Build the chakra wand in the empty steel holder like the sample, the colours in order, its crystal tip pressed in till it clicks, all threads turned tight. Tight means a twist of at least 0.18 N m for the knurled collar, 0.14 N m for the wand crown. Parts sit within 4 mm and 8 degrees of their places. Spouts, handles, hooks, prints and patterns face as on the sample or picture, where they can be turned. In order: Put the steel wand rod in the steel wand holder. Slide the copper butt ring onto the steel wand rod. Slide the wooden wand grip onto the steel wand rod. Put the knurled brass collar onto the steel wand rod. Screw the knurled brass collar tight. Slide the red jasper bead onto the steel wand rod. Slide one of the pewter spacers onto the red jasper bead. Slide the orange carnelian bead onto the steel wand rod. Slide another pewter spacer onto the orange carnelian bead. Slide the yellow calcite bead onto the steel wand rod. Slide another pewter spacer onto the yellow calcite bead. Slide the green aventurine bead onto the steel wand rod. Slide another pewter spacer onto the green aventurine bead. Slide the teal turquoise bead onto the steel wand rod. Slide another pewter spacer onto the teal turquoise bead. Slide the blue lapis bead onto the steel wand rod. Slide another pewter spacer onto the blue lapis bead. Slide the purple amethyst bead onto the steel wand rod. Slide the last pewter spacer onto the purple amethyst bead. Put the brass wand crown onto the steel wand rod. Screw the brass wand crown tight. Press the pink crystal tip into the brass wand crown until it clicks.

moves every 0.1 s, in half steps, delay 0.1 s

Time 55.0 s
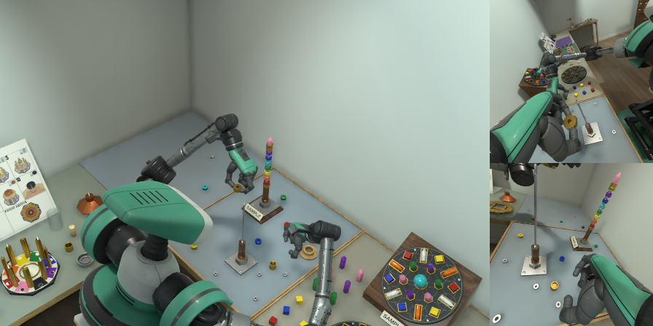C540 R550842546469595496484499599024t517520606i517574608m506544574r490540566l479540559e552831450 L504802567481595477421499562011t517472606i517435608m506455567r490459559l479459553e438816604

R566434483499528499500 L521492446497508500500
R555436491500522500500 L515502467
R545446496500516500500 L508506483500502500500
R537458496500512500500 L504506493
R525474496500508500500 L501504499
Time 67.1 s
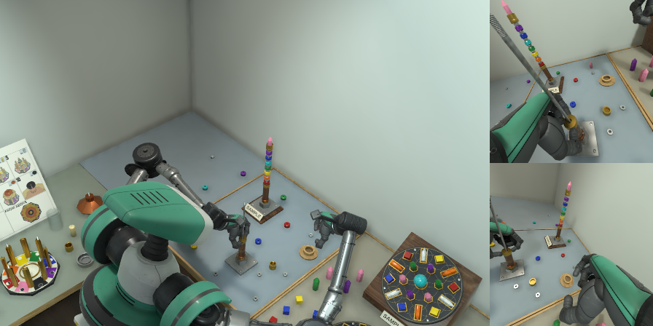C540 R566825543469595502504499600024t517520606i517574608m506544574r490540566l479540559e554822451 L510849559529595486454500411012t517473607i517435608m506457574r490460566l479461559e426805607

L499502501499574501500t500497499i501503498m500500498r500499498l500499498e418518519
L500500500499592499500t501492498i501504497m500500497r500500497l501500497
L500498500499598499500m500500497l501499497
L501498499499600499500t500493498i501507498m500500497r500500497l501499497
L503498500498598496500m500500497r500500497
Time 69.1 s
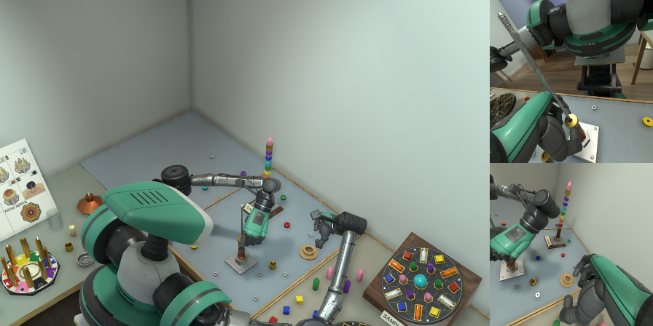C540 R566825543469595502504499600024t517520606i517574608m506544574r490540566l479540559e554822451 L509849559469595503510500600013t518473607i517434608m506456564r491458557l478459552e448817598

L497498506500402500500t499506500i499494500m500500505r499501504l500500502
L497498506500392500500t499503500i499496500m500500506l501502503
L497498503500390500500m500500506l501501505e385492543
L497500503500390500500t500499500m500500505r500500505
L496500502500392500500m500500504l500500504
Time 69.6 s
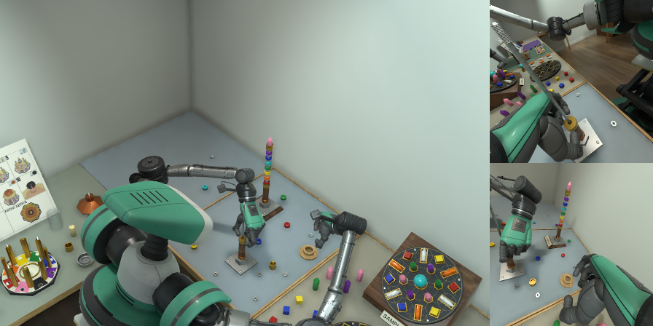C540 R566825543469595502504499600024t517520606i517574608m506544574r490540566l479540559e554822451 L509849559478595479428499570021t516478606i517428608m506457571r490459561l479461556e422817609

L496500502500394500500r500500504l500500502
L497500500500400500500e438462505
L497500500500404500500l500500501
L499500499499406501500
L499498499499402501500e521490498
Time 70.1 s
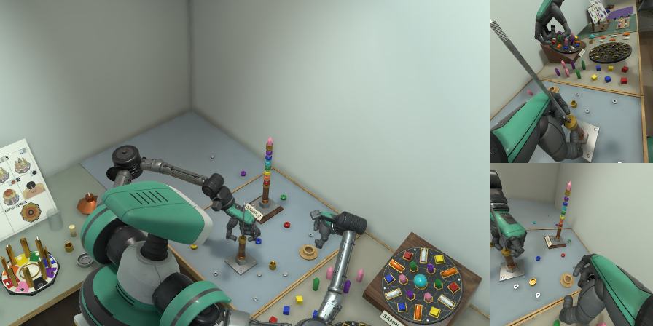C540 R566825543469595502504499600024t517520606i517574608m506544574r490540566l479540559e554822451 L509849559504595470401500486020t517478607i517428608m506457574r490460566l478461559e408809611

L500500500501398501500t500497500i500504500
L501502501501398501500t501495500i501505500
L501504501501406501500i501505500
L500506500501428501500i501505500
L500506500501452501500i501505500
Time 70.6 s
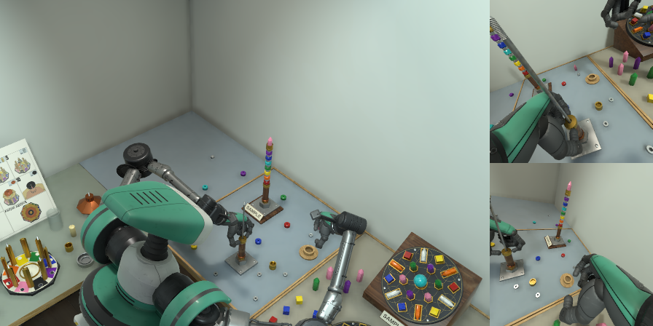C540 R566825543469595502504499600024t517520606i517574608m506544574r490540566l479540559e554822451 L510849559527595482445500416013t517473607i517433608m506457574r490460566l478461560e425806608

L499504501501474501500i501505500
Lt500501499i500501499
L500502500t500497499i500503498m500500499r500500498l501500498
Lt500494498i500505497m500500497r500500497
L499502499501504501500m500500497l501500497
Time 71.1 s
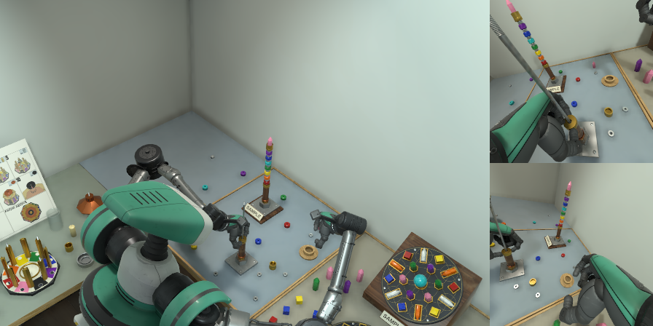C540 R566825543469595502504499600024t517520606i517574608m506544574r490540566l479540559e554822451 L510849560529595487459500409012t517473606i518436608m506456573r490460565l479461559e429806606

L500500500500518500500t500493497i501508497m500500497r500500497
L500500500499536501500t500494498m500500497r500500497l501500498e457502514
L500500500499562501500m500500497l501500498
L500500500499584499500t500495498i501507497m500500497r500500497l500500498
L500500500499596499500t500494498i501508497m500500497l500500498e414526515
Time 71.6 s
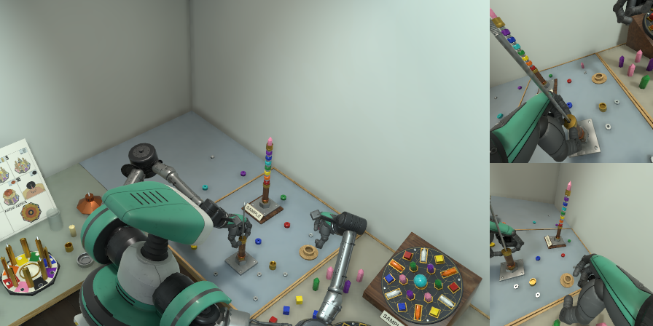C540 R566825543469595502504499600024t517520606i517574608m506544574r490540566l479540559e554822451 L510850559522595479432499427010t518472606i518436608m506456568r490460561l479461555e417808610

L500500500500600497500m500500497r500499497l500500498
L503500500498598496500m500500497l500499498
L503500500497598497500m500499498r500499498l500499498
L503498500499598499500e523520499
L504498498499600499500
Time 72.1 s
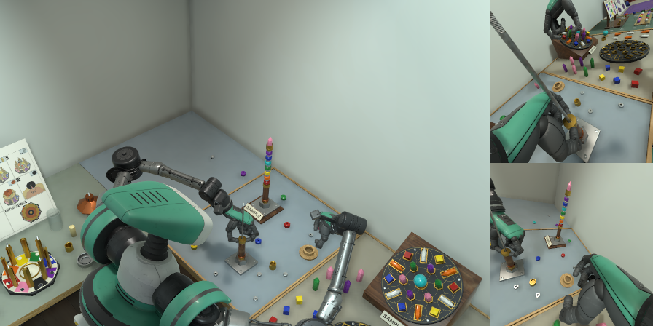C540 R566825543469595502504499600024t517520606i517574608m506544574r490540566l479540559e554822451 L509850559497595470400499506010t518471607i518436608m506456564r490459557l479460552e411814611

L503498497497602497500m500499499r499499499l500499499
L501500496497608497500
L503500494500610497500t499496498i501507497e605516473
L501500493500612497500t499495497i501508496r500499499
L500500494500608497500e610496453
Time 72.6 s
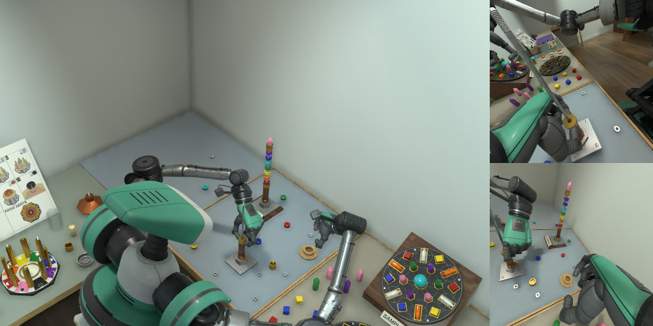C540 R566825543469595502504499600024t517520606i517574608m506544574r490540566l479540559e554822451 L509850559474595484446500584011t518471607i518436608m506455563r490458556l478459551e434820605

L500500494499602499500
L498500496501588499500t499497499i501505498
L498500496501566499500t500499500i500501500
L499496499503534500500t500501500i500499500
L500494500503496500500t500502500i500498500e499490501
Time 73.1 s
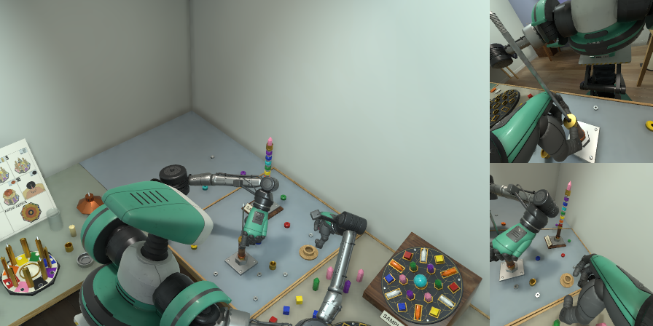C540 R566825543469595502504499600024t517520606i517574608m506544574r490540566l479540559e554822451 L509850559470595505519501598012t519472607i517435609m506455563r490457556l478459551e452819595

L499492501503462500500t499503500i500498499e468494525
L497494503501430501500t499503500i500498499e439502541
L499496504501410501500t498506500i499494499m500501504r500500503l500501501
L499498504500396500500t499504500i499495500m500501506r500501504l501502505e395502552
L497500503500390500500t499502500r500502507l500501504
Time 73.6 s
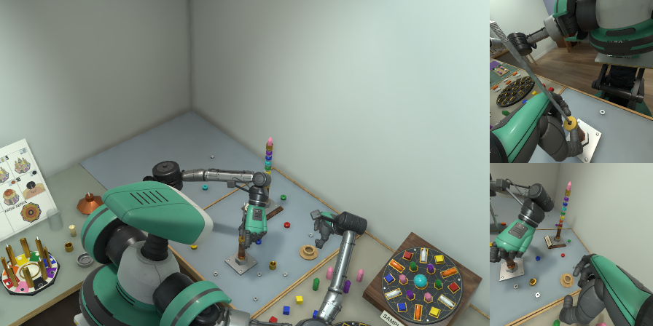C540 R566825543469595502504499600024t517520606i517574608m506544574r490540566l479540559e554822451 L509849559471595491468499595020t517477607i517430608m506455565r490458557l478459552e436819605

L496500504500388500500m500500506r500501504l500501503
L496500504500390500500m500500505r500500504l500500502e393478526
L497500503500396500500m500501505r500500502
L497498500500400500500r500500502l501500502
L497498500500404500500r500500502
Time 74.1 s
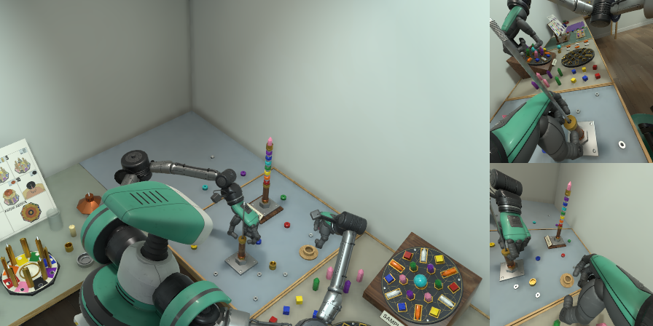C540 R566825543469595502504499600024t517520606i517574608m506544574r490540566l479540559e554822451 L509849559491595471404499527021t517478607i517428608m506456573r490459564l478460557e411813611

L497500500499406501500r500500502l500500502
L497502500499402501500l500500502e511488497
L499500499501398501500t500499500i500501500r500501501
L500500500501398501500t501495500i501505500
L501504501501400501500
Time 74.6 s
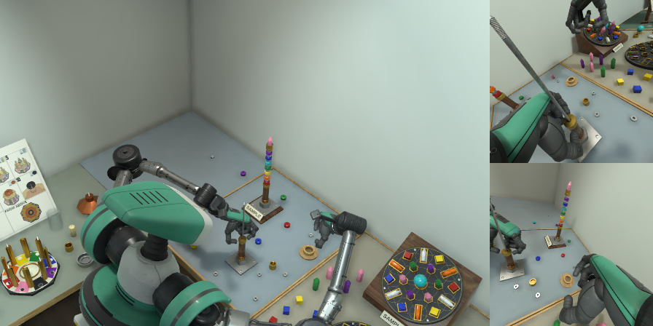C540 R566825543469595502504499600024t517520606i517574608m506544574r490540566l479540559e554822451 L509849559517595474418500443020t517478607i517429608m506457574r490460566l478461559e415809610

L501506501501418501500i500505500
L500504500501442501500i501505500
L500504500501478501500i501505500
L500502500501514501500t499503500i500503500e490500502
L500502500501548501500t499499499i500502499
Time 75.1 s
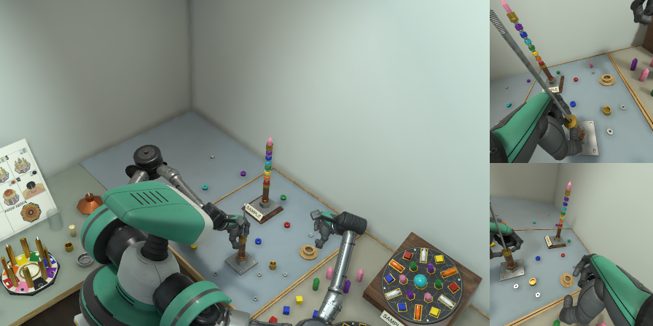C540 R566825543469595502504499600024t517520606i517574608m506544574r490540566l479540559e554822451 L510850559529595486455500410013t518474607i518435608m506457574r490460566l478461559e428807607

L500502500500576500500t499495498i500503498m500500497r500500497l501500498e418514519
L500500500499592499500t500493497i501506496
L500498500499598499500m500500497r500500497l501500497
L500498500499600499500t500494498i501508497m500500497r500500497
L503496500499600499500m500500497r500500497l501500498
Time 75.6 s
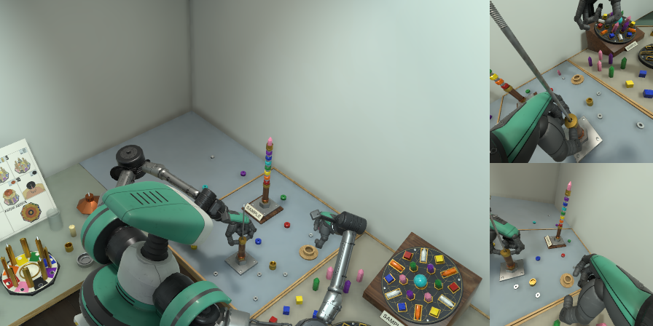C540 R566825543469595502504499600024t517520606i517574608m506544574r490540566l479540559e554823451 L509850559513595473410499456010t517472606i518437607m506457571r490460563l479461557e411811611

L503496500497598497500t500495498m500500497r500500497l500500498e511518500
L504498498497598497500m500500497r500500497l500500498
L504498498498600496500
L503498497500606497500i501508497m500500497r500499497l500499498
L501498496499610499500t500496498i501507497l500499498e603518476
